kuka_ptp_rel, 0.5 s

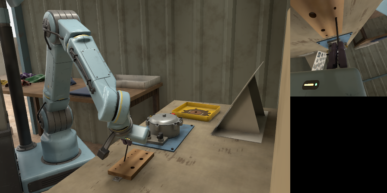R joints 85 26 4 111 2 85 -157, 201 -364 87, 39 47 -79, -62 77 15, 3. Torso joints 389. Base. Camera -103 -985 405, 51 83 -24, 85 -53 -4

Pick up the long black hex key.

PTP_REL {A1 5.18, A2 -0.08, A3 1.53, A4 2.62, A5 5.12, A6 -0.80, A7 -9.56}
GRIP(0.0)
